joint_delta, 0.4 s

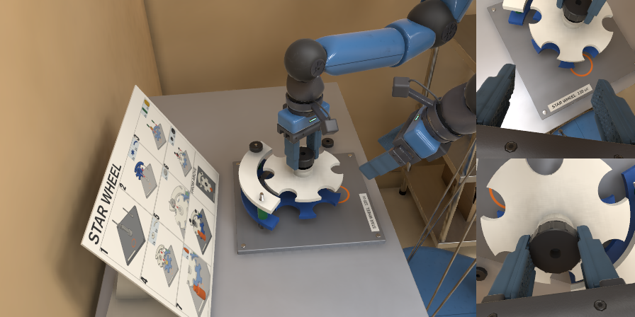R joints -28 25 76 0 -101 85, 525 20 979, 0 1 -100, 85 53 0, 45. L joints 0 -21 135 22 -80 147, 410 133 1064, 52 -37 -77, -59 -81 -2, 80. Torso joints 829. Base. Camera 656 755 1611, 0 -76 -65, -100 5 -7

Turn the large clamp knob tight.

R500500499500501516516 B500500500
